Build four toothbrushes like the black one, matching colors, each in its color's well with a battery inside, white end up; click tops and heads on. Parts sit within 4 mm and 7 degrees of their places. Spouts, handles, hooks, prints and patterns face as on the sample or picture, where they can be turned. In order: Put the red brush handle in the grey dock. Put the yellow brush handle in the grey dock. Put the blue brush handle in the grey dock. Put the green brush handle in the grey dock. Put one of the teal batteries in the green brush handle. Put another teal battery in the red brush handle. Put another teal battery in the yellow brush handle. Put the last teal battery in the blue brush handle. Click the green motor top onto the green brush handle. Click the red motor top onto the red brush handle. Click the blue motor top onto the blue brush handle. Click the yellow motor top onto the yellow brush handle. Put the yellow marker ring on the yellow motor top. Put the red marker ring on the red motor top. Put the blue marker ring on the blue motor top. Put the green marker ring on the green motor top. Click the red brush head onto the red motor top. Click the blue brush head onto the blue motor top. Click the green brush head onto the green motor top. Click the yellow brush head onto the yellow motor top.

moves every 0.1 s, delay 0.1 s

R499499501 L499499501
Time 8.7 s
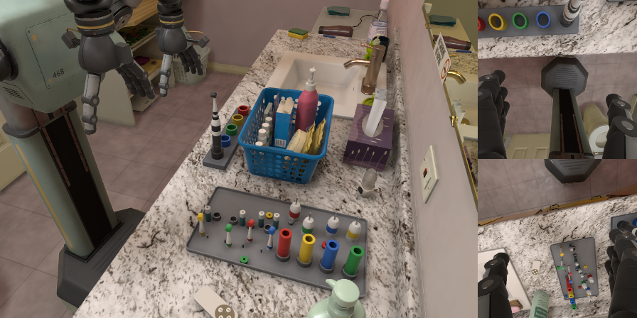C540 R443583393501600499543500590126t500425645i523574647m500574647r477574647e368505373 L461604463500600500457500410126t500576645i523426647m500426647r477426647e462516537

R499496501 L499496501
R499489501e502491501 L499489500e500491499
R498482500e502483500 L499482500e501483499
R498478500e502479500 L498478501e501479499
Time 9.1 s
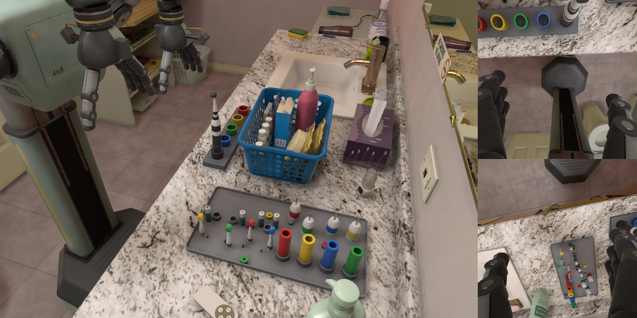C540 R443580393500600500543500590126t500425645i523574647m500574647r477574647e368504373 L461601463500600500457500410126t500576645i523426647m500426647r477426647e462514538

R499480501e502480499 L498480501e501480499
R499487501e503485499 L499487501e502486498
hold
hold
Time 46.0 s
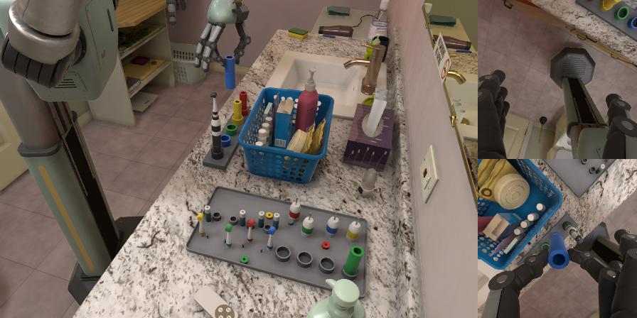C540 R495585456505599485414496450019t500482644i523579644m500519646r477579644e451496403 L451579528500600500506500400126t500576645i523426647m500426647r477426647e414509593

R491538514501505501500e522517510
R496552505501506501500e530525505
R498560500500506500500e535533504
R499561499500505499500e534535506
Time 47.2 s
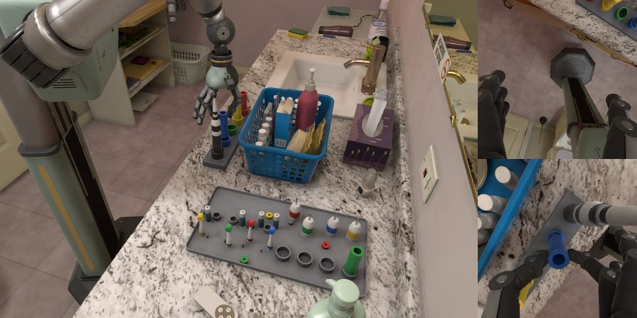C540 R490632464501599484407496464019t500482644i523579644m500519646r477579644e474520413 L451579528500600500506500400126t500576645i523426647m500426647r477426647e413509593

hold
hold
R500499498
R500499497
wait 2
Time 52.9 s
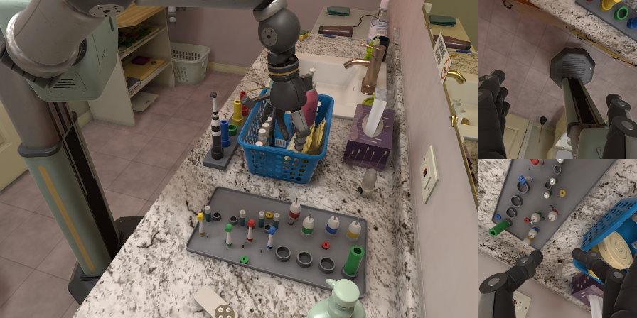C540 R533608397520598491467516593037t500472645i523602629m500527646r477602630e457521364 L451579527500600500506500400126t500576645i523426647m500426647r477426647e414509594

R533516447506523494500e508533486
R532515448506522495500e509531491
R532515448505521495500e512530496
R531519451505518495500e515529501
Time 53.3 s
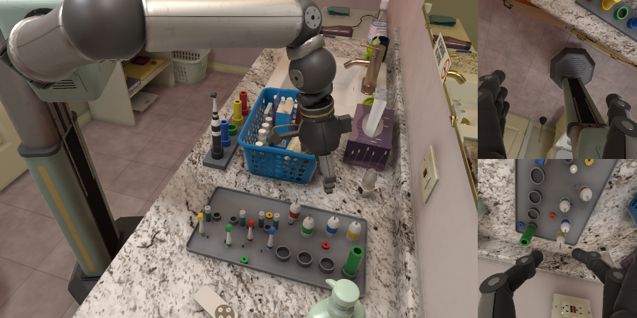C540 R548615374524597493502507600037t500472645i523602629m500527646r477602630e460534358 L451579527500600500506500400126t500576645i523426647m500426647r477426647e413509593

R529525455505516495500e517530505
R521531467504513496500e517529507
R514535480503510497500
R507531490
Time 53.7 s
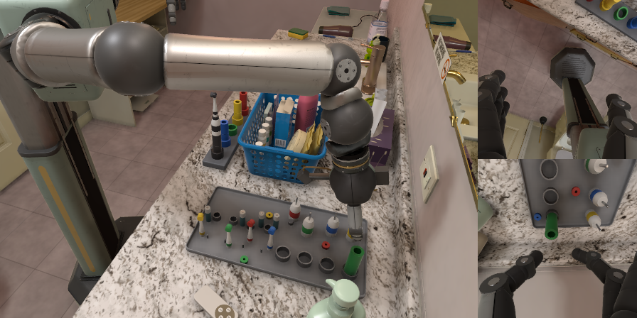C540 R560626354527596493527499596037t500472645i523602629m500527646r477602630e466546359 L451579527500600500506500400126t500576645i523426647m500426647r477426647e414509594

R502522497500502499500
R500510501
hold
hold
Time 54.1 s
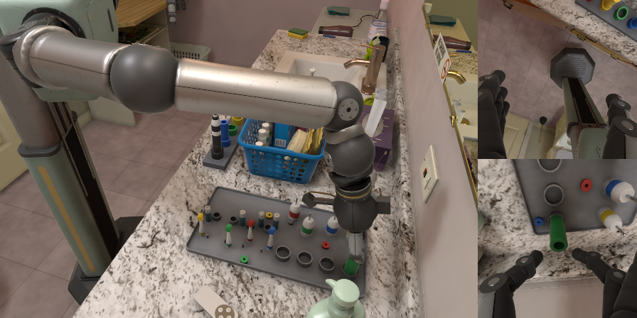C540 R562637351528596493532497595037t500472645i523602629m500527646r477602630e468553360 L451579527500600500506500400126t500576645i523426647m500426647r477426647e413509594

hold
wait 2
R498498501
R498498502
R498498503
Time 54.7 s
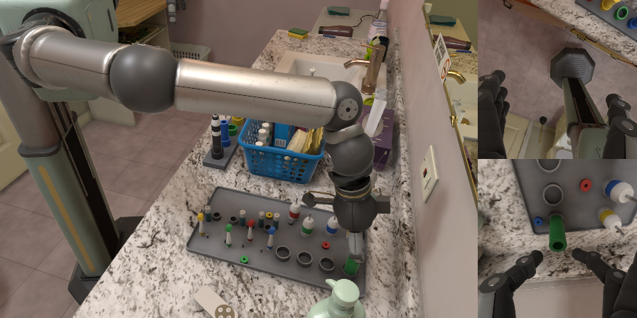C540 R562637351529596493532497595037t500472645i523602629m500527646r477602630e468553360 L451579527500600500506500400126t500576645i523426647m500426647r477426647e414509594

hold
hold
hold
R498505500
R498512500500500499500
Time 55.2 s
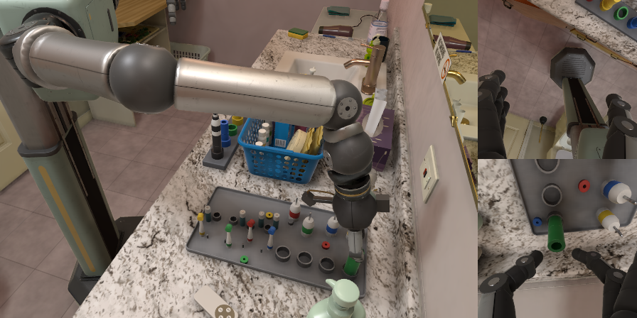C540 R562637352529596493532497595037t500472645i523602629m500527646r477602630e468553360 L451579527500600500506500400126t500576645i523426647m500426647r477426647e414509594

R498515501
R498513501t500502500m500499500
R499507501t500505500m500496500
R499502501
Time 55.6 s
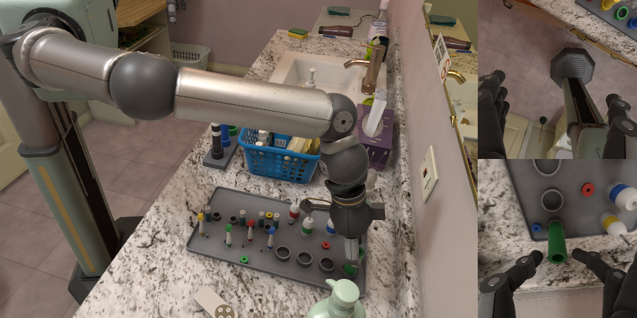C540 R562643352529595493532497595036t500472645i523602630m500526646r477602630e468556359 L451579527500600500506500400126t500576645i523426647m500426647r477426647e414509594

R499499501500499500500t500505500m500496500
Rt500505500m500496500
Rt500505500m500496500
Rt500505500m500496500
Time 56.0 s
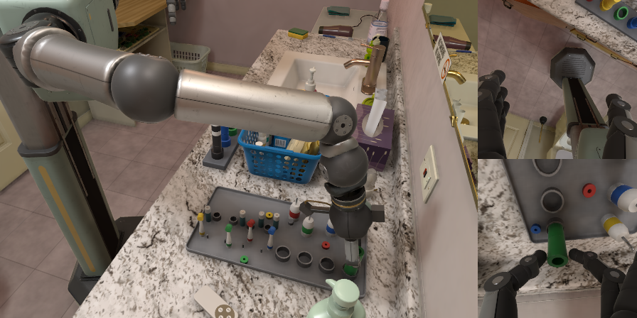C540 R562643352529595494531497595027t500477645i523602629m500522646r477602630e468556359 L451579527500600500506500400126t500576645i523426647m500426647r477426647e414509594

Rt500505500m500496500
R498498501t500502499m500497499
R498490501t500507497i500498502m500488496r500498502
R499479501t500513494i500495504m500479491r500495504
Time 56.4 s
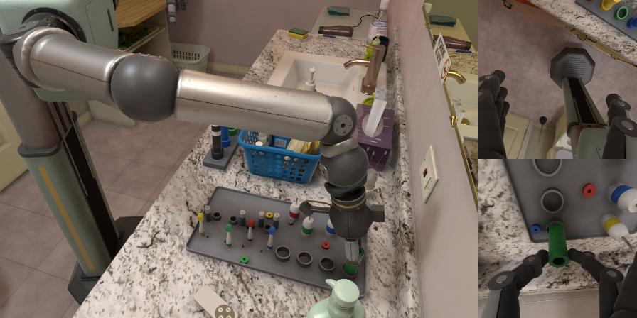C540 R562643352529595494531497595022t500481645i523602629m500520647r477602630e468556359 L451579527500600500506500400126t500576645i523426647m500426647r477426647e414509594

R499462501500499500500t500515494i500492506m500477490r500492506
R498448501500497500500t500515494i500493505m500477490r500493505
R496440505500496500500i500494505r500494505e498470507
R493440511500495501500i500493504r500493504
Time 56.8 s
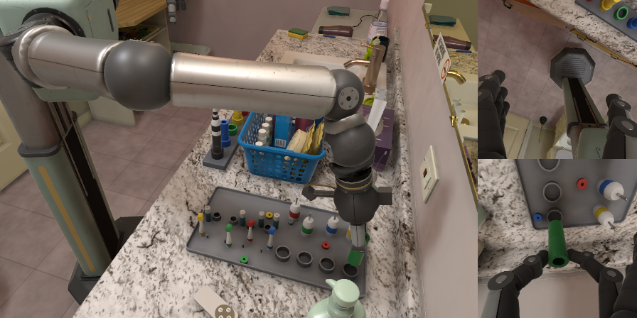C540 R562629352529595494529497596019t500482644i523595635m500518646r477595635e466549359 L451579527500600500506500400126t500576645i523426647m500426647r477426647e414509594

R488449523500494501500i500493504r500493504
R481462535500494501500i500494504r500494504
R474474546500493501500i500493504r500493504
R470483554500492501500
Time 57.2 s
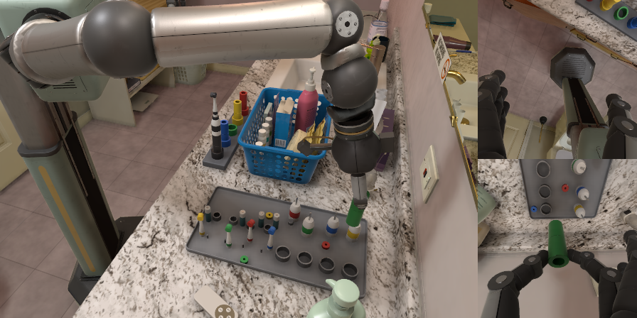C540 R557607361529596497521497598019t500482644i523588640m500518646r477587640e462538359 L451579527500600500506500400126t500576645i523426647m500426647r477426647e413509593

R468488558500492501500e489487496
R467489559501491501500i500496502r500496502e491482501
R467489560501490501500e494483504
R467489560501490501500e497481509
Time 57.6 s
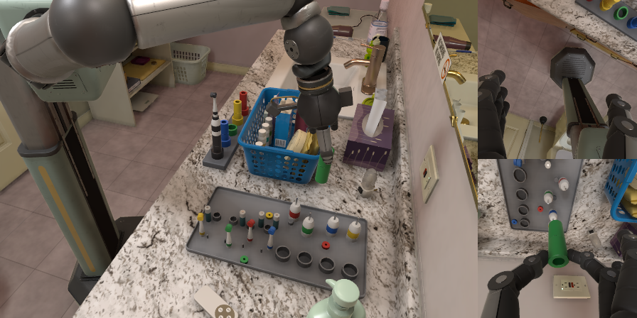C540 R544601385529596500509497600019t500482644i523581644m500518646r477581644e456532356 L451579527500600500506500400126t500576645i523426647m500426647r477426647e414509593

R467489560501490501500i500497501r500498501e499481512
R467489559501490501500e502484514
R467489559501489501500e505487516
R468489559501489501500e503480521
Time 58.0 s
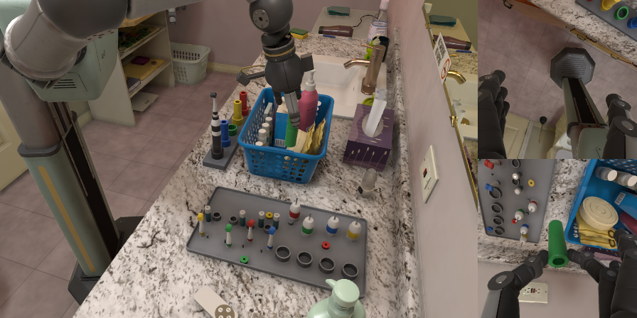C540 R530597411528596504494497600019t500482644i523578645m500518646r477579645e454524359 L451579527500600500506500400126t500576645i523426647m500426647r477426647e414509593

R468489559501490501500e503477525
R467489559500490500500e506481526
R468489558500490500500e508485527
R468489557501490500500e508486529
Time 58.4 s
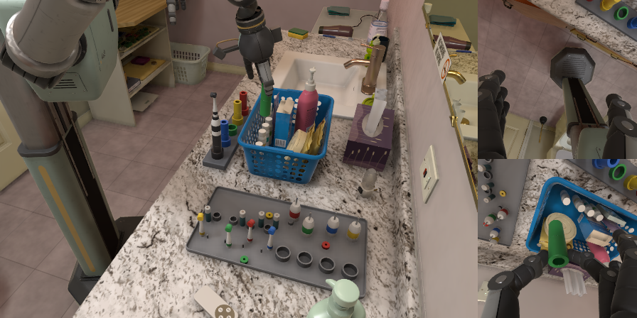C540 R517592437526596508479497598019t500482644i523577645m500518646r477579645e456516369 L451579527500600500506500400126t500576645i523426647m500426647r477426647e414509593

R468489558501490500500e508486532
R469491557501491500500e508487535
R471499551501492500500e509492534
R475509543501493500500e511498530
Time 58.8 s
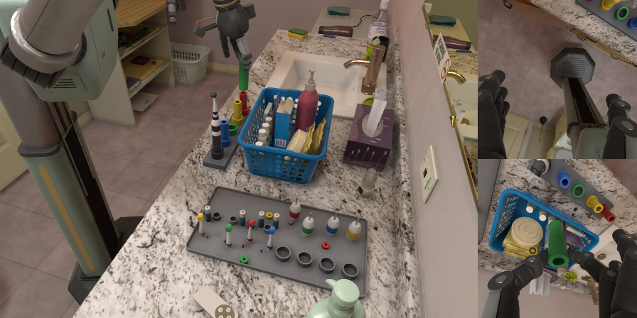C540 R503589462525596513465497594019t500482644i523577645m500518646r477579645e459509383 L451579527500600500506500400126t500576645i523426647m500426647r477426647e414509593

R482525531501493500500e518511523
R488539520501493499500e523520516
R494554508501494499500e525527510
R497562501501494499500e524531506
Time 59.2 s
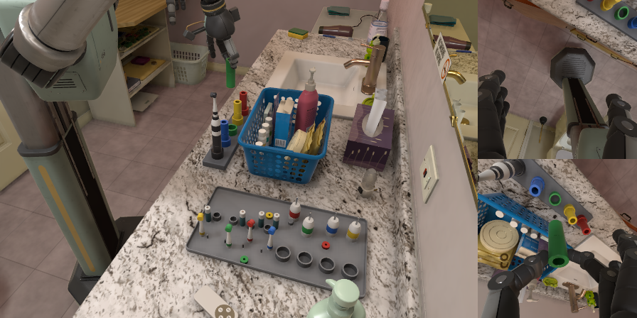C540 R495599477524596515455497589019t500482644i523577645m500518646r477579645e466512394 L451579528500600500506500400126t500576645i523426647m500426647r477426647e414509593

R498562498501495500500e523533505
R498554498501496500500e519530506
R498539499500497499500e514523506
R498525499
